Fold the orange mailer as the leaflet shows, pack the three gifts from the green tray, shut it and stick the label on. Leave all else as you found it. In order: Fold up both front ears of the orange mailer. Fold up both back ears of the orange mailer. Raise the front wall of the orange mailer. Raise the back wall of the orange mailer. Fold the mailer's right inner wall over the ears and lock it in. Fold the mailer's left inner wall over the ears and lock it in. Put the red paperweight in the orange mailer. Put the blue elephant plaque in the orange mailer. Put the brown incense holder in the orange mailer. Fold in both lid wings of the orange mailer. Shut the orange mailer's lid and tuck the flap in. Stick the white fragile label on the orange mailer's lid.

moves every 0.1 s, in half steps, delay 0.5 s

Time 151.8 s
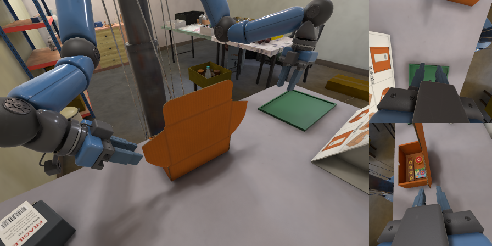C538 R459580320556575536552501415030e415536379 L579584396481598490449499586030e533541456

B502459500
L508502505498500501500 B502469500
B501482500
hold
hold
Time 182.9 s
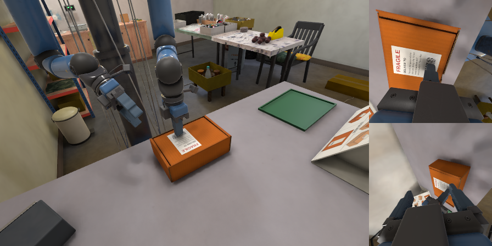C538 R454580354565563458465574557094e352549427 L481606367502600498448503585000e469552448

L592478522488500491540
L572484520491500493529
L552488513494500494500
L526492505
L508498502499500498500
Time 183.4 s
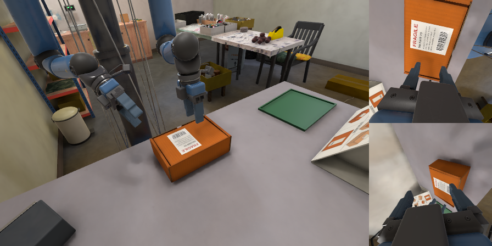C538 R454579354566563458466574557094e352549427 L499593372507599489448513585058e471552452

L500500500
hold
hold
hold
R498500501
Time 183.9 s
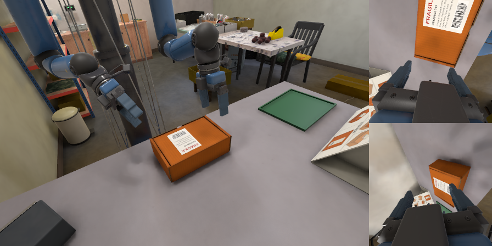C538 R454579354565563458466574557094e352549427 L514589376511598483449521584094e472553455

hold
R499498503
hold
hold
hold
hold
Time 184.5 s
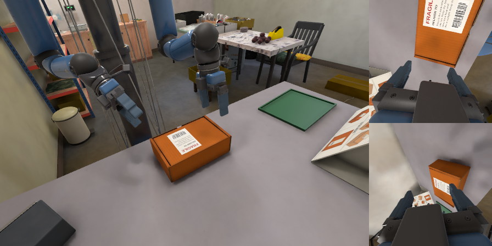C538 R454580354565563458465574557094e352549427 L514590376511598482449521584094e472553455

hold
hold
hold
hold
hold
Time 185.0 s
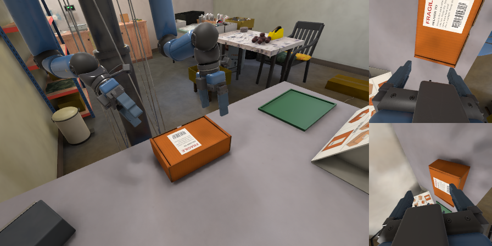C538 R454579354565563458465574557094e351549427 L514590376511598482449521584094e472553455

hold
hold
hold
hold
hold
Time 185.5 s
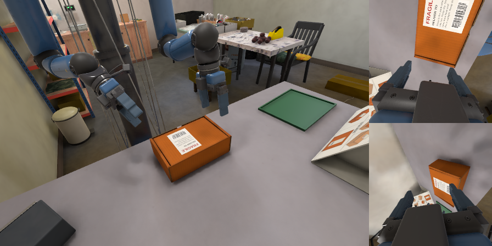C538 R454579354565563458465574557094e351549427 L514590376511598482449521584094e472553455

done
